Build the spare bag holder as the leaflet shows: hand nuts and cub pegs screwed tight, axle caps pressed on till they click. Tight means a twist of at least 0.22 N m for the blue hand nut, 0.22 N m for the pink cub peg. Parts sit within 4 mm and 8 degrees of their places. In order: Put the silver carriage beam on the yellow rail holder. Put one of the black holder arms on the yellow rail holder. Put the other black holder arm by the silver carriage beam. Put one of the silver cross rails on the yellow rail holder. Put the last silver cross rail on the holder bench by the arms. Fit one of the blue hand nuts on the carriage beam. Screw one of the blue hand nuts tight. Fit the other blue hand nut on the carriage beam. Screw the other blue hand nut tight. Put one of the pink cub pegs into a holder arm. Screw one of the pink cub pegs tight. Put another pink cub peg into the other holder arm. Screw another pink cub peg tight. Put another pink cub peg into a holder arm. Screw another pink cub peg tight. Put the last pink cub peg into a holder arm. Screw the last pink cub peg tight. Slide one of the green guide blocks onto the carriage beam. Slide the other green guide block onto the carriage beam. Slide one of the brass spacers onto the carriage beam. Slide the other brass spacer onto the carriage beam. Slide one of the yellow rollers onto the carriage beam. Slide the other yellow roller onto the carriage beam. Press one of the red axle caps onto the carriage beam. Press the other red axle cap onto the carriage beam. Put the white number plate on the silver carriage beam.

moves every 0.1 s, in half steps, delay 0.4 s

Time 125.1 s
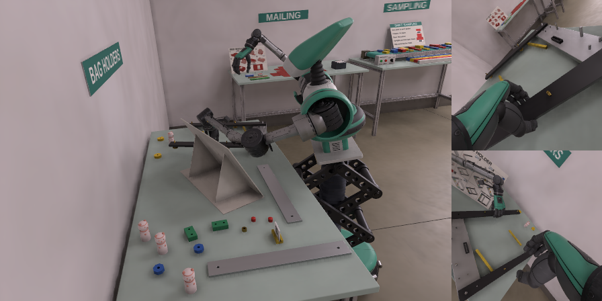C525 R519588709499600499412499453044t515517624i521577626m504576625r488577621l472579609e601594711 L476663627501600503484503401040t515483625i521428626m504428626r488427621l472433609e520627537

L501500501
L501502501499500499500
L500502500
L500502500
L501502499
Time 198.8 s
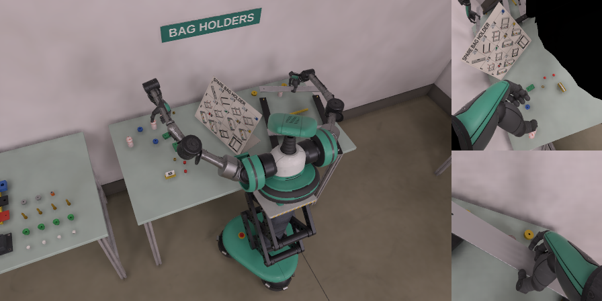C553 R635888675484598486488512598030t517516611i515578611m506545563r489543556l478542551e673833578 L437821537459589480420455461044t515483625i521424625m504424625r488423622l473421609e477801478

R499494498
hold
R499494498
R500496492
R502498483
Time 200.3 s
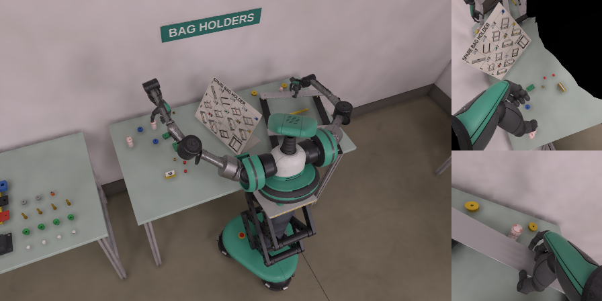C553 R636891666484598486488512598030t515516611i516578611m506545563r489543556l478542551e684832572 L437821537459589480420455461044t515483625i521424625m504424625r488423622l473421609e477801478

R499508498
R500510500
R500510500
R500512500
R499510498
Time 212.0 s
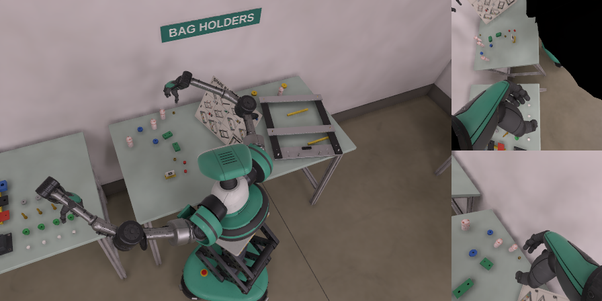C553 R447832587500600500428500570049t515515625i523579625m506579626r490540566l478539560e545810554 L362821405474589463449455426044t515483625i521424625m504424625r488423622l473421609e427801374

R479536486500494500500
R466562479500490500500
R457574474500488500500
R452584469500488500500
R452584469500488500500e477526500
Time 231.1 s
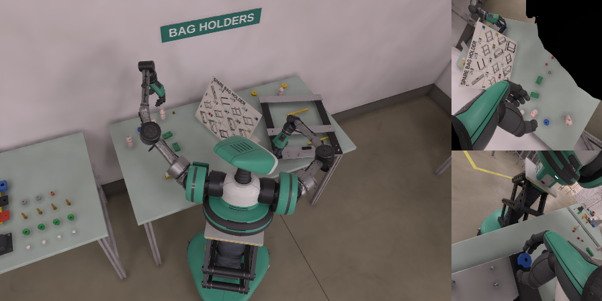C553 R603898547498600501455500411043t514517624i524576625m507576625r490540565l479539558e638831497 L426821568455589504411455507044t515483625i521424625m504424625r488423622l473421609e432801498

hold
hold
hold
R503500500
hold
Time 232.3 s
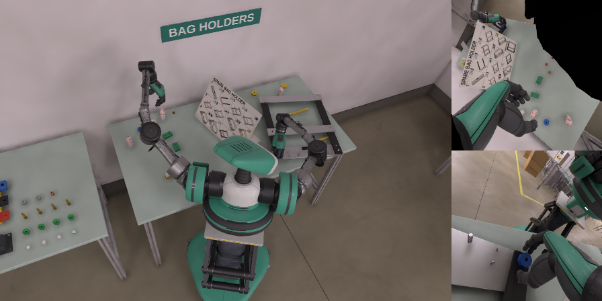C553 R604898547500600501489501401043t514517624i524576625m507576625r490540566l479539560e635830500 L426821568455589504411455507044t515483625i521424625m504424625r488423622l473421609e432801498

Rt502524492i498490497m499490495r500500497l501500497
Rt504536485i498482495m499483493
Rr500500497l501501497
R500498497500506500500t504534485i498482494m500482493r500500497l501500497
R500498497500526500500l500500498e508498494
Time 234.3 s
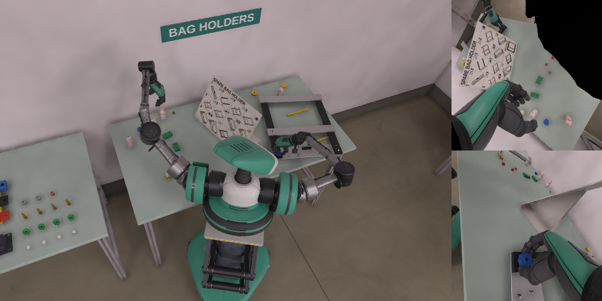C553 R604898547501600499412501548025t515528624i525568625m506568625r490542556l478542551e661828465 L426821568455589504411455507044t515483625i521424625m504424625r488423622l473421609e432801497

hold
hold
R500498497500498500500t502517495i499491498m500491497
R500498497500496500500t500502500i500499500m500499500
R500498497500496500500t500499500i500501500m500501500
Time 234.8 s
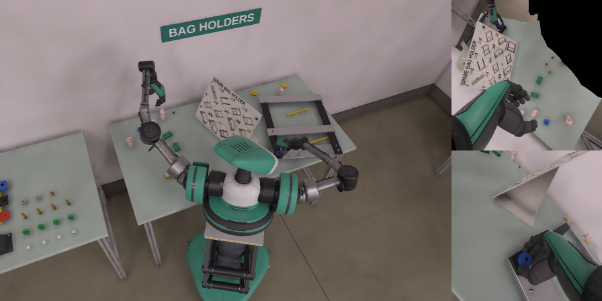C553 R604898547499600500438500578025t515528624i524568625m506567625r490543556l478542551e663827460 L426821568455589504411455507044t515483625i521424625m504424625r488423622l473421609e432801497

R500500497499494499500t500499500i500501500m500501500
R501500499499476499500t500499500i500502500m500501500
R501500499500454500500t500498500i500502500m500502500
R501500499500428500500t500492500i499507500m500506500r500498502l500499501
R501500501500410500500m500507499r500498506l501498505
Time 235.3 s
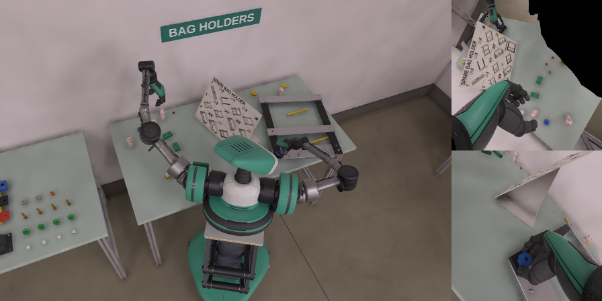C553 R604898547500600500436500577028t515526624i524570625m506570625r490543556l478542551e663827460 L426821568455589504411455507044t515483625i521424625m504424625r488423622l473421609e432801497

R500498503500396500500i500503500m500504500r500500505l500499504
R499498501501388501500m501500500r500500503l500499503e462508584
R499500501501384501500i500499500m500499500r500500502l500500502
R500500503500384500500m500499500r500500502
R499500501499384499500r500500502l501500502e432502591
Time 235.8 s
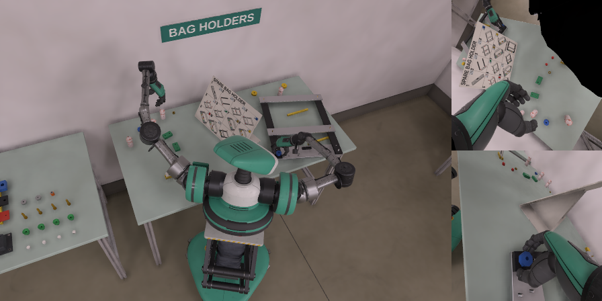C553 R604898547501600500405501532043t515519624i524577625m506577625r490541560l478540554e661829466 L426820568455589504411455507044t515483625i521424625m504424625r488423622l473421609e432801497

R500500500500382497500r500500502
R501498501500382497500r500500502l500500502
R501500501500384497500r500500502l500500502e435496560
R501500501500410497500
R501498501500446497500r500499501
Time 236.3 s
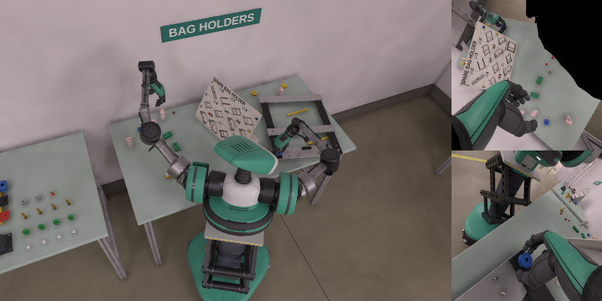C553 R604898547499600501423500437043t515518624i524576625m506576625r490541563l479540557e648831487 L426821568455589504411455507044t515483625i521424625m504424625r488423622l473421609e432801497

R501498499500476497500
hold
hold
R501500501
Ri500499500m500499500
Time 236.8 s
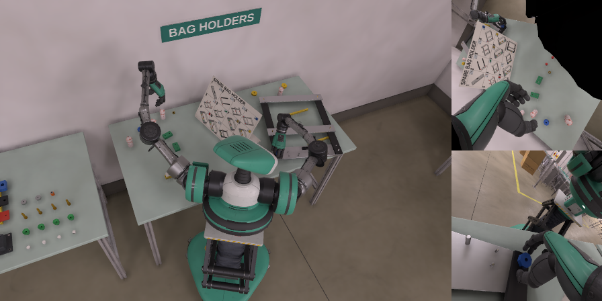C553 R604898547498600500487500401043t515518624i524576625m506576625r490540566l478539559e636831499 L426821568455589504411455507044t515483625i521424625m504424625r488423622l473421609e432801497

Rt500506500i500493500m500494500
Rt500511500i500488500m500488500
Rt500511500
Rt500503501m500498500
Rt501507498i499495498m500495498
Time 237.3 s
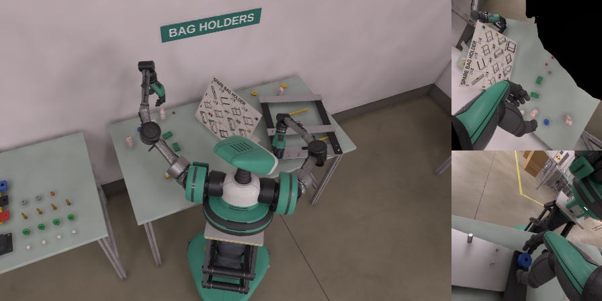C553 R604898547499600500488500401042t515518624i524575625m506575625r490540566l478540559e635831499 L426821568455589504411455507044t515483625i521424625m504424625r488423622l473421609e432801497

Rt502522493i498488496m500489495r500500497l501500498
Rt503533487i497483494m499483493
Ri498482494m499483493r500500497l501500497
R500498500500516500500t504533487i498481494m499482493r500500497
R500498500500538500500t504532487r500500497l500500498e513498490
R501500499500568500500t504530488i497483494m500484493r500500497l500500498
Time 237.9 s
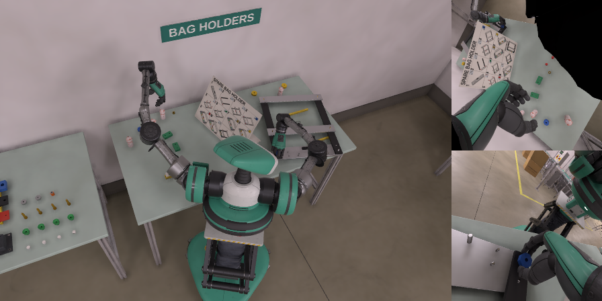C553 R604898547499600501488500401025t515527624i524566625m506567625r490540564l479540558e635831499 L426821568455589504411455507044t515483625i521424625m504424625r488423622l473421609e432801497

R501500499500596500500t503528490i496485495m500485494r500500497l500500498
R501500499500612500500t503524492i497486496m500486495l500501498e563502439
R501500499500618500500t503522492i497487496m500488495r500501498l500501498
R501500499501618501500t503520494i498488497m501488496r500501498l500501498e569494416
R501500499501620501500t502519494m501489496l500501498
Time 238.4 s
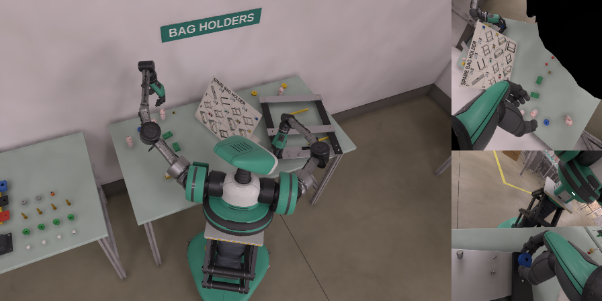C553 R604898547500600500456500410024t515527624i525565625m505567625r490540560l479540555e638831497 L426821568455589504411455507044t515483625i521424625m504424625r488423622l473421609e432801497

R501500499501620501500r499501499
R503500497500618500500l500501499e546486408
R503500497500608500500t503520494i497488496r500502499
R503500497503596500500t504521494i497487496m499487496
R503500497503586500500t504522493m499487495
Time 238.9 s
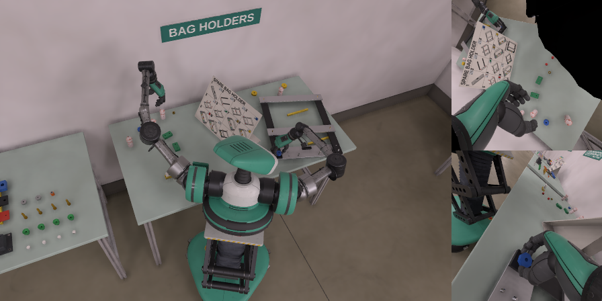C553 R603898547501600500400501492025t515526624i525566626m506567625r490541557l478541551e654830479 L426821568455589504411455507044t515483625i521424625m504424625r488423622l473421609e432801497

R501498499501564501500t504523493i497486496m499486495
R501498499500538500500t503522493
R501498499500518500500
hold
hold
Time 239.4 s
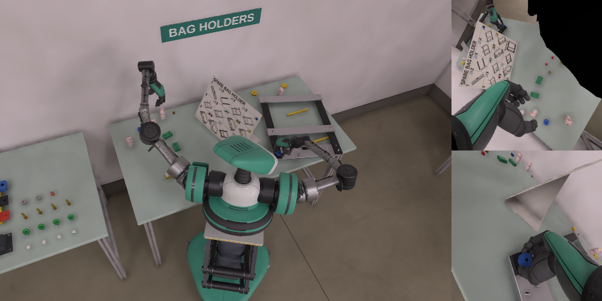C553 R603898547500600500429500570025t515527624i524566626m506567626r490543556l478542551e662828462 L426821568455589504411455507044t515483625i521424625m504424625r488423622l473421609e432801497

hold
R501500499500496497500t501512497i499492498m501493498
R501500499500494497500t500501500i500499500m500499500
Rt500499500i500501500m500501500
R501500496500494500500t500499500i500502500m500501500
R501500499500476500500t500498500i500502500m500502500
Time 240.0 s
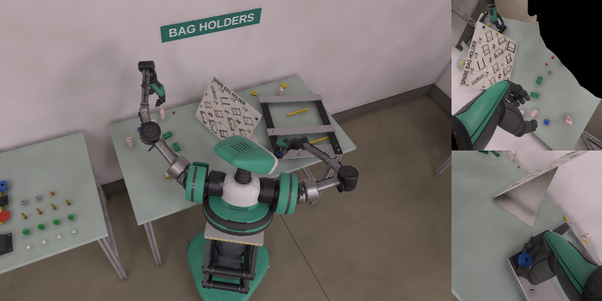C553 R603898547499600500438499579025t515527624i524567626m505567626r490543556l478542551e663828460 L426821568455589504411455507044t515483625i521424625m504424625r488423622l473421609e432801497

R501500499499454499500t500498500i500502500m500502500
R501500499499428499500t500493500i499508499m500507499r500498502l500499501
R500500500500410500500i499507499m501507499r500498506l501498505
R500500503501396501500i500504499m501504499r500500505l500499504
R499498501501388501500r500499503l501498504
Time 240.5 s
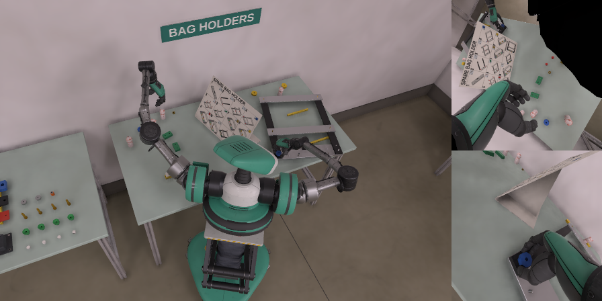C553 R604898547500600500432500573030t516525624i524570626m505570626r490543556l478542551e662828460 L426821568455589504411455507044t515483625i521424625m504424625r488423622l473421609e432801497

R499498501500384500500m500499500r500500502l501498503e451508592
R499500501500382500500l501499503
R500500503499382499500r500500502
R500500500499384499500r500500502e430496582
R500498500500384497500l500500502
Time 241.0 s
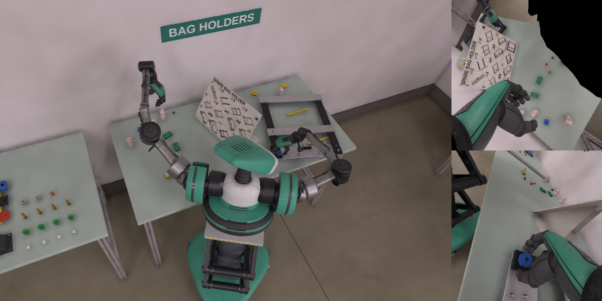C553 R604898547500600501400500503043t515518624i524576625m506577625r490541561l478540555e657831474 L426821568455589504411455507044t515483625i521424625m504424625r488423622l473421609e432801497

R501498501500384497500r500500502e435484557
R501500501500408497500l500500501
R501498501500444497500
R503498500500476497500
R501498499500492497500
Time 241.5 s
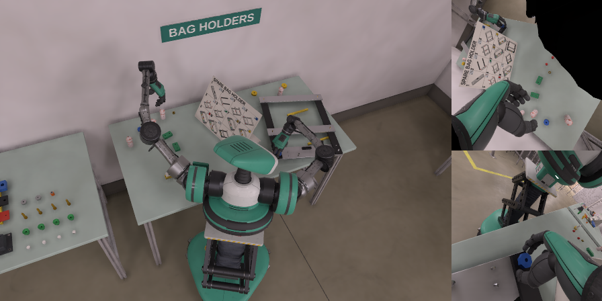C553 R604898547498600501445500416043t516518624i524576625m506576625r490541564l479539559e642832494 L426821568455589504411455507044t515483625i521424625m504424625r488423622l473421609e432801497

hold
R500500500
Rt499501500m500499500
Rt499506500i500494500m500494500
Rt500511500i500489500m500488500
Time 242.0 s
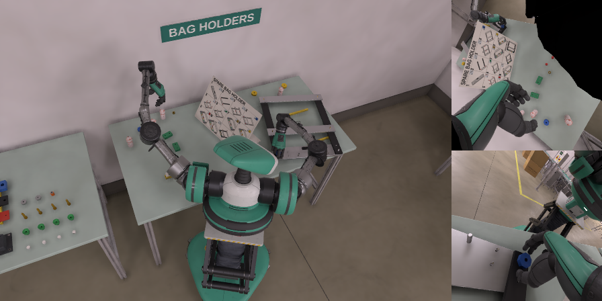C553 R604898547499600500489500401043t516518624i524576625m506576625r491541566l479539560e635830499 L426821568455589504411455507044t515483625i521424625m504424625r488423622l473421609e432801497

Rt500511500i500489500
Rt501505499i499498500m500498499
Rt502518495i498495498m500493496r500500498l500500498
Rt503531488i498488496m500487494r499500497
Rt504535485i498484495m499484493l501500497
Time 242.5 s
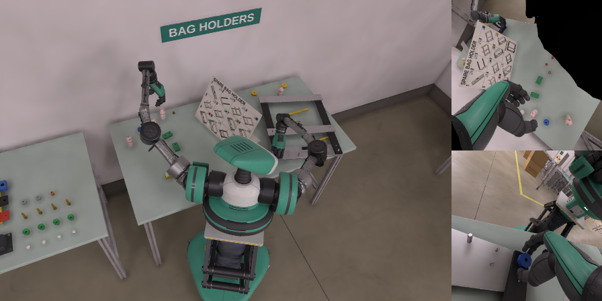C553 R604898547499600500489500401032t515523624i524570625m506570625r491541566l479539560e635830500 L426821568455589504411455507044t515483625i521424625m504424625r488423622l473421609e432801497

Rt504536484i498482494m499481492r500500497
R500498497500516500500i498481494r500500497l501501497
R500498497500538500500t504535485i498482494m500482493
R500500497500570500500t504533486i497483495m500484494r500500497l500500498e531502474
R500500497500596500500t504531488i497485496m500485495l500500498
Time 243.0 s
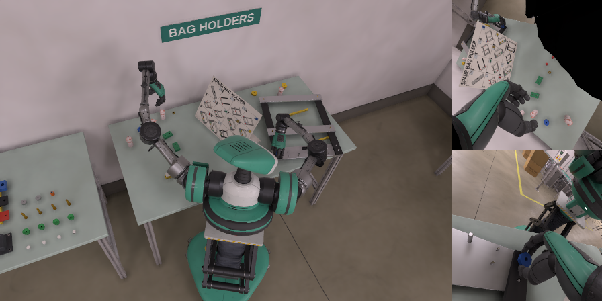C553 R604898548499600500488500401024t515528624i524567625m505567624r490541562l479539557e635830500 L426821568455589504411455507044t515483625i521424625m504424625r488423622l473421609e432801498

R500498497500614500500t503528489i497487496m501486495r500501497l500500498e562500443
R500500497501618501500t503526491i498487496m501487495l500501498
R500500497501620501500t503524492i498488497m500488496e570494415
R500500497501620501500t504523493i498489497m500489496r500501499l500501499
R501500499501620501500t504522493i498490497l500501499
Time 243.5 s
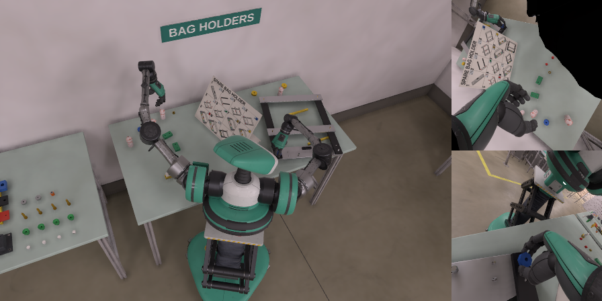C553 R604898547500600500439501420024t514528624i524567625m505567625r490540559l479540553e640831495 L426821568455589504411455507044t515483625i521424625m504424625r488423622l473421609e432801497

R501500499501618501500m500490496r500501499e548490406
R501500499501610501500m499489496r499501499l500501499
R500500497501598501500t504524492i498488497m499488495
R500500497501586501500t504527491i498487496m500486495
R499498499501564501500t504528490i498486496e508488472
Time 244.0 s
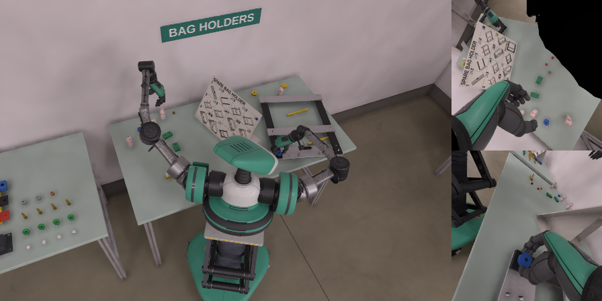C553 R604898547501600500401501512025t514527624i524567625m506567625r490542557l478541551e657830475 L426821568455589504411455507044t515483625i521424625m504424625r488423622l473421609e432801497

R499498499501540501500
R499498499500518500500t505527490m499486494
hold
hold
R500498497500500500500
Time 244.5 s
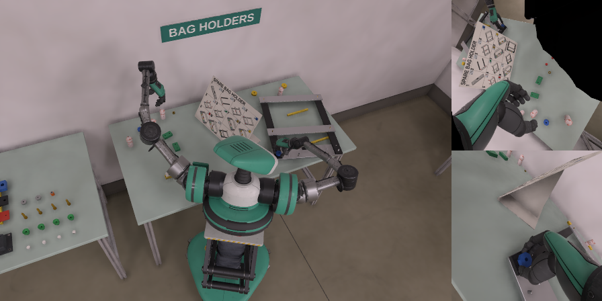C553 R604898547500600500436500577025t514528624i524567625m506567625r489543556l478542551e663827460 L426821568455589504411455507044t515483625i521424625m504424625r488423622l473421609e432801498

hold
Rt502515496i499493498m500492498
R501498499500496500500t500501500i500499500m500499500
R501498499500494500500t500499500i500501500m500501500
Rt500499500i500501500m500501500
R500500497500488500500t500498500i500501500m500501500
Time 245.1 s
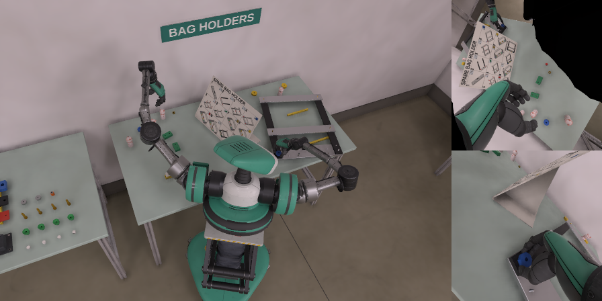C553 R603898547500600500438500578024t514528624i524567625m505567625r489543556l478542551e663827460 L426821568455589504411455507044t515483625i521424625m504424625r488423622l473421609e432801498

R501500499499468499500t500498500i500502500m500502500
R501500499499444499500t500492500i499507500m501507500r500499502l500499501
R500500500500420500500i499508500m501508499r500498506l501498505
R501500501501404501500t501495500i500504500m501505499r500500505l501499504
R500500503501392501500m501500500r500499503l501498504
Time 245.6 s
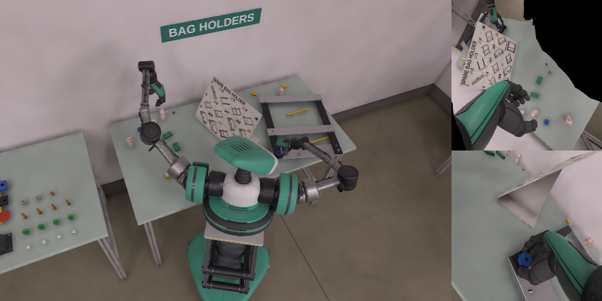C553 R604898547500600500432500573030t514525624i524570625m505570626r489543556l478542551e663827460 L426821568455589504411455507044t515483625i521424625m504424625r488423622l473421609e432801498

R500500503500386500500i500498500r500500502l501498503e458510585
R499498501500384500500r500500502
R499498501499384499500r500500502e437502592
R499500501499384499500r500500502l500500501
R500500503500384497500r500500502l500500501e430496577
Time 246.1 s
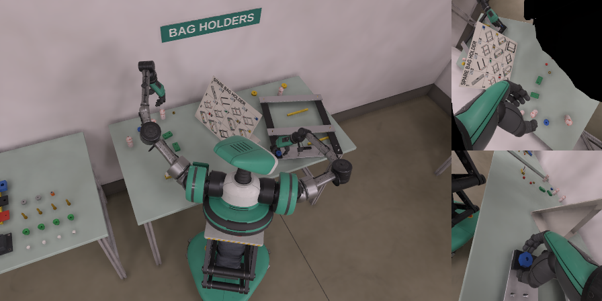C553 R604898547500600501400500504044t515518624i524577626m506577625r490541561l478539556e659830471 L426821568455589504411455507044t515483625i521424625m504424625r488423622l473421609e432801498

R501500501500384497500r500500502
R501498501500392497500l500501501
R501500501500422497500r500499501e461492531
R501500501500458497500
R503498500500484497500
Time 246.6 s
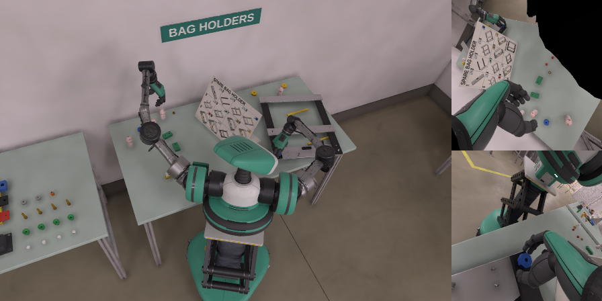C553 R604898547499600501444500417043t515518624i524575626m507576625r490541565l479538558e643832492 L426821568455589504411455507044t515483625i521424625m504424625r488423622l473421609e432801497

R501500499500494497500
hold
hold
Rt500503500i500496500m500496500
Rt500508500i500491500m500491500
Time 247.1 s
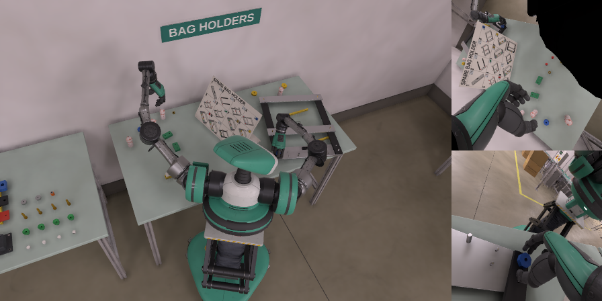C553 R604898547499600500488500401043t515518624i524575626m507576625r490540566l478539559e635830499 L426821568455589504411455507044t515483625i521424625m504424625r488423622l473421609e432801497

Rt500511500i500489500m500488500
Rt500509500i500494500m500495500
Rt500499500i500498499
Rt501514496i499492497m499492496r500500499l501500499
Rt503527490i498485495m499485493r500500497l501500497
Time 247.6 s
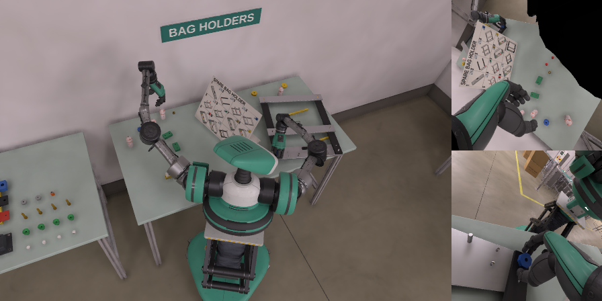C553 R604898547500600500489500401032t515523624i524569626m507570626r490540566l478539559e635830500 L426821568455589504411455507044t515483625i521424625m504424625r488423622l473421609e432801497

Rt504534486i497482494m499482492
R500498500500506500500t504534486i497481494r500500497l501500497
R501498499500524500500t504535485i497480493m499482492r500500497
R501498499500550500500t504534486m500482493l501501498
R501498499500582500500t504531487i497482494m500483493r500500497l500500498e539504469
R501498499501604501500t504528489i497484495m500485494l500500498
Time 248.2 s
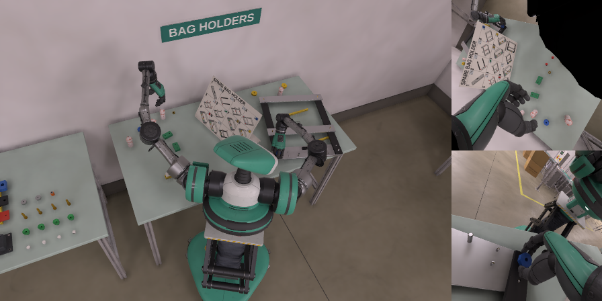C553 R604898547500600501489500401025t515527624i524566625m506567625r490540563l479539557e635830500 L426821568455589504411455507044t515483625i521424625m504424625r488423622l473421609e432801497

R501498499501616501500t505525492i497485496m499486495r500501497l500500498e568500435
R501498499500618500500t505523492i497486496m499487495l500501498
R501498499500620500500t504521493i497487496m500488495r500501498e566494413
R501498499501620501500t504520494m500489496r500501499l500501499
R503498497501620501500t504519494i498488496r500501499l500501499e555490402
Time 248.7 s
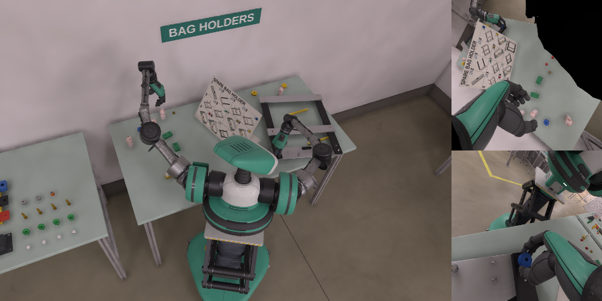C553 R604898547500600501441501419024t513527624i525566625m506567625r490540559l479539553e642832494 L426821568455589504411455507044t515483625i521424625m504424625r488423622l473421609e432801498

R503498497501616501500t504520494i498487496r500501499
R503498497501604501500t504521494m500488496r500501499l500501500
R503498497503592500500t504524492i498484495m500486495r499501499e520486443
R500498497503578500500t504526491r499501499
R500498497501554501500t504525491
